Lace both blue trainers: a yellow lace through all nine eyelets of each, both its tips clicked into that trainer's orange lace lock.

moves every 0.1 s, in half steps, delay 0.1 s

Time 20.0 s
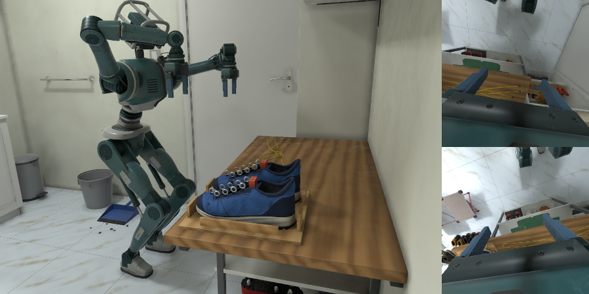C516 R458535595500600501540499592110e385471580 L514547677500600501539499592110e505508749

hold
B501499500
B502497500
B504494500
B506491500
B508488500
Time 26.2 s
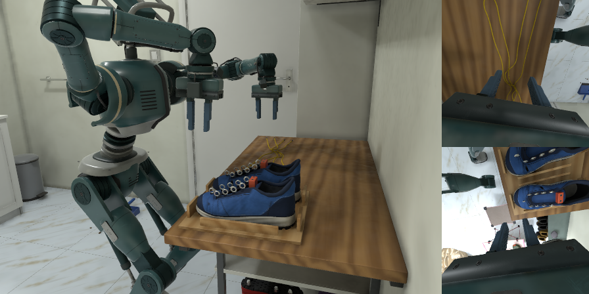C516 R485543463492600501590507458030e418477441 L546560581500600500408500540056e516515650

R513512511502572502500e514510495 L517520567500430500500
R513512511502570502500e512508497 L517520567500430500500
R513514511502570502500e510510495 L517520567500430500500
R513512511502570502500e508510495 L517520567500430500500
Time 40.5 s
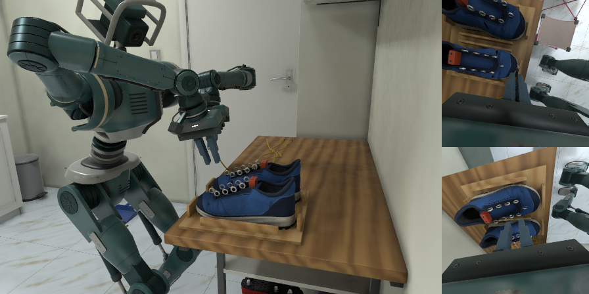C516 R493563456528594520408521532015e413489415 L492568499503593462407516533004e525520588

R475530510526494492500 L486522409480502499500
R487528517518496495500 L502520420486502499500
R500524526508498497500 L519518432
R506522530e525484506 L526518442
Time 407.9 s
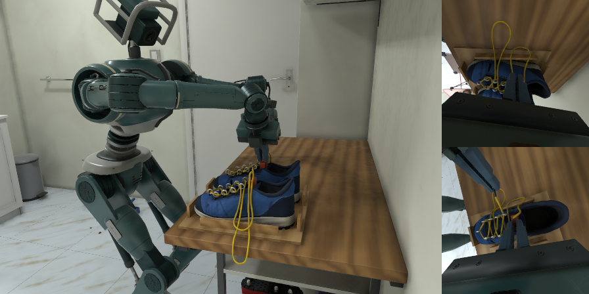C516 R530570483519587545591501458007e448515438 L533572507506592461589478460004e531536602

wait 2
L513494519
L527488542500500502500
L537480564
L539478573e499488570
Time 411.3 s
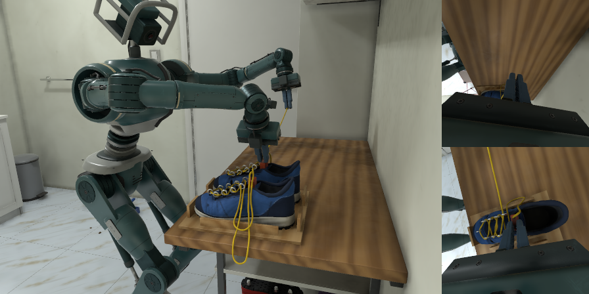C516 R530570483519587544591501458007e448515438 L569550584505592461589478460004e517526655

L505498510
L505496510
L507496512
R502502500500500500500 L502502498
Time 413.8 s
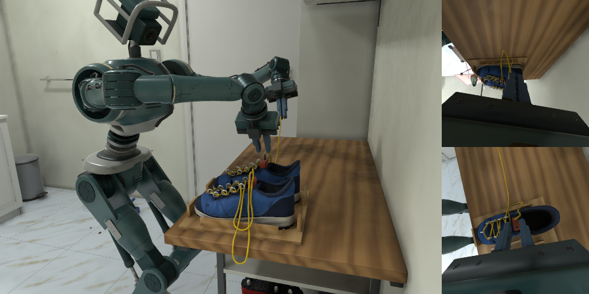C516 R531563484525585547590497458018e446513437 L554553541496579439588473460004e526533639

R512482523509500479500 L466520394478506504500
R512482523509500481500 L466522394478506504500
R512484523511500481500 L467522400480504503500e508530441
R512488521509500483500 L470526414486502503500e506520445
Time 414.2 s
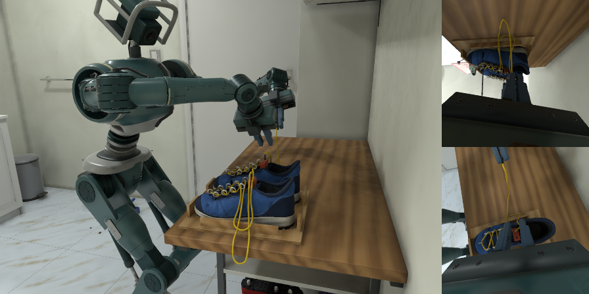C516 R533558490538576552589485457018e442515435 L546557516490567427587469461004e529542623

R510496521505500488500 L473528430492502501500
R508506522504500494500 L480524449
R507516520502500498500 L485518465
R505512510 L493510482
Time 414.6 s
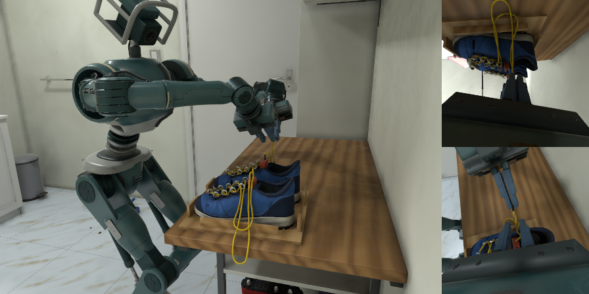C516 R535558494544571555587480456018e443517435 L541562502489563424586468461004e529544615

R502504504 L498506494
hold
L500500500
hold
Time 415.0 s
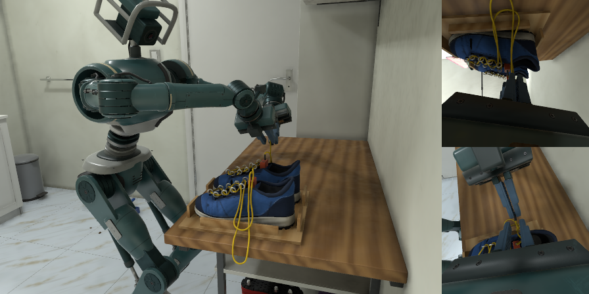C516 R536559495544571555587480456018e443517435 L540564501489564424586468461004e529545614

hold
hold
L498498500
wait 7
R504502506
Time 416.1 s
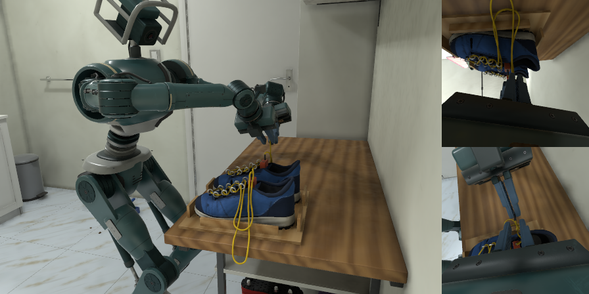C516 R536559495544571555587480456018e443517435 L540563501489564424586468461004e529545614

R507504512502500498500
R509504511
R507502510502500500500
R504500506502500500500
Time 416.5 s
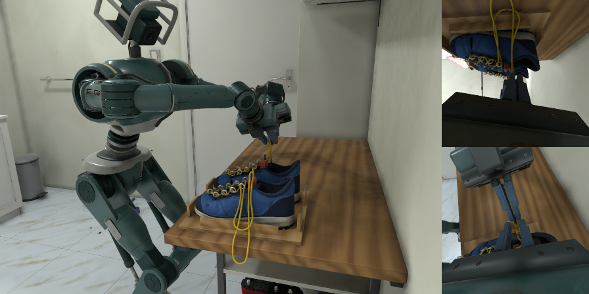C516 R538560497545570555587479455018e445518436 L540563501489564424586468461004e529545614

hold
hold
R500500500500500500482
hold
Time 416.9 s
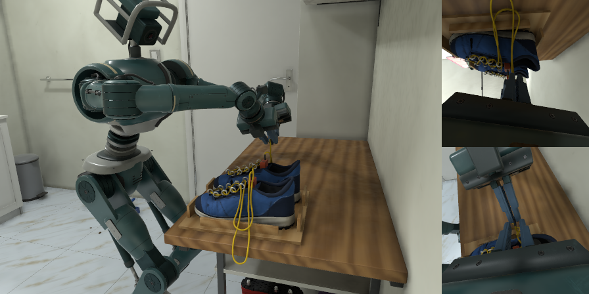C516 R538560497545570556587480455013e445518436 L540563501489564424586468461004e529545614

hold
hold
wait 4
L500500500500500500510
L500500500500500500506
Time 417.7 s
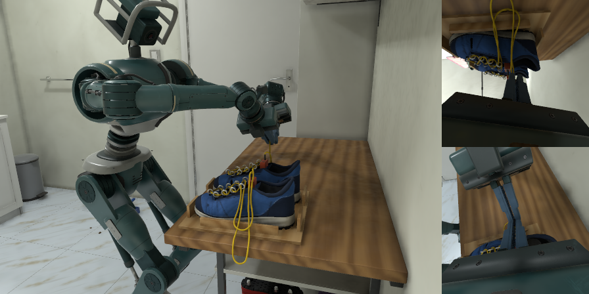C516 R538560497545570556587480455004e445518436 L540563501489564424586468461004e529545614

hold
hold
R500500498 L504502506
R498498496 L514506523
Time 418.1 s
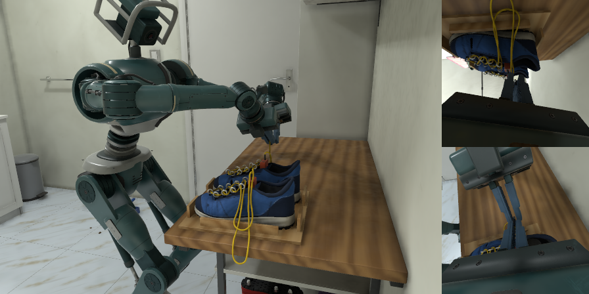C516 R538560497545570556587480455004e445518436 L540563501489564424586468461010e529545614

R496496494494496498500 L521510537500500500521
R496498496484486497500 L519508539
R496502498472474494500 L514500533
R496504498457460491500 L517496535
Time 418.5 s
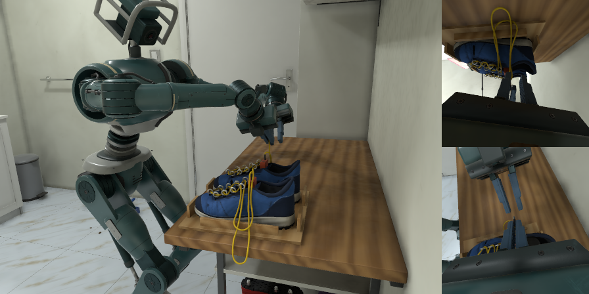C516 R537560496542573553590475463004e446516437 L543565508489564424586468461028e528546620

R494504498445450488500e530462524 L517496539
R494504496439444488500 L519496543
R494504496437442488500 L519494545
R496502496439442488500 L519494545
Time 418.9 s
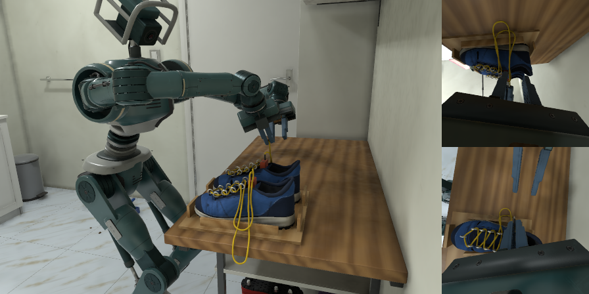C516 R536561496532588534592462510004e453509443 L547564516489564424586468461031e527545627

R498500496439442486500 L519494545
R498500494439444486500 L519494545
R500500494439444486500e518458533 L519494545e492488531
R500498496439446488500 L519494543
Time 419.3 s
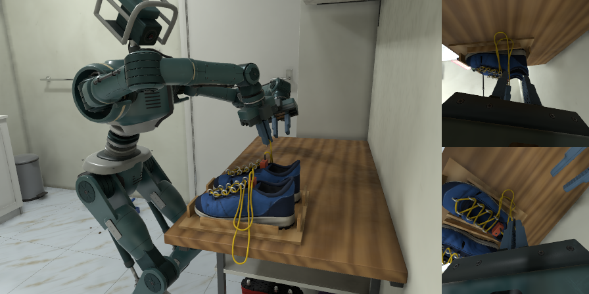C516 R535561495532594510576469556004e457503447 L551563524489564424586468461031e525545632

R500496496445450488500 L519494539
R495496488457460491500 L514496529
R490496475472472494500 L507498520
R483494455486486497500 L505500510
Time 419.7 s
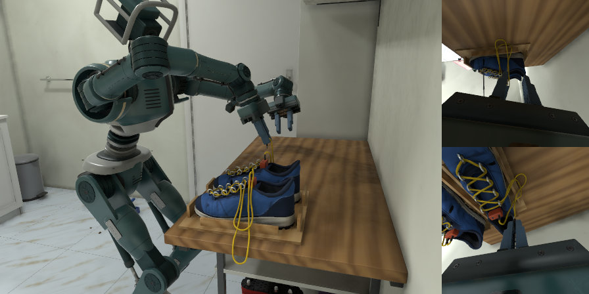C516 R534561494540591485548493587004e459496452 L554561532489563424586468461031e524543637

R478496445494496498500 L502500504
R479502451498500500500
R486510469
R493520486
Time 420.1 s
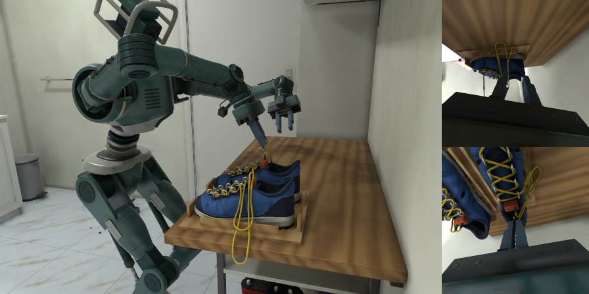C516 R530560484542589482542498591004e453496446 L555561534489564424586468461031e524543638

R498526496
hold
R500504500
hold
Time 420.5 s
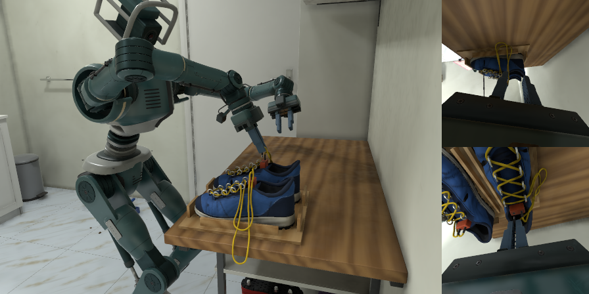C516 R529564482542589481543499590004e452498445 L555561534489564424586468461031e524543638

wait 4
R500504502
R498508502
R498510502
R500508500
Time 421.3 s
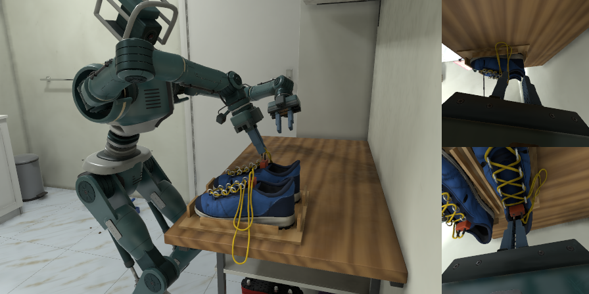C516 R529565483542589481543499590004e452498445 L555561534489564424586468461031e524543638

R502506500
R502506500
R502504498
R504504498
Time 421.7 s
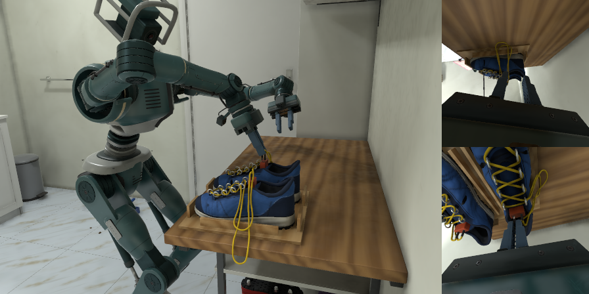C516 R530567482542589481543499590004e453499445 L555561534489564424586468461031e524543638

R504504498
R502504498500498500500
R500502500
R498504502
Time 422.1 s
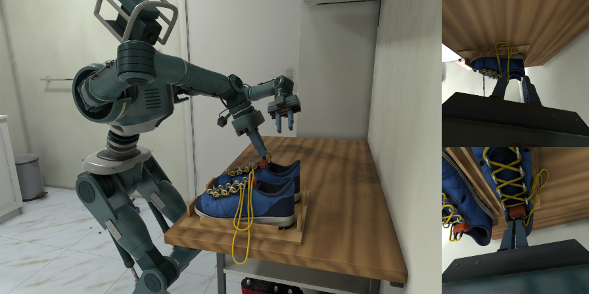C516 R530567482542589482542499591004e453499445 L555561534489564424586468461031e524543638

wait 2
R498504500
hold
R498508500
R498510500
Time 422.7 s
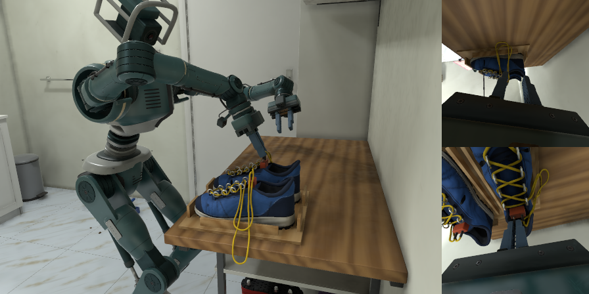C516 R530567482543589482542499591004e453499445 L555561534489564424586468461031e524543638

R498512500
R498514500 L500500500
R498516500 L500500500
R498516500
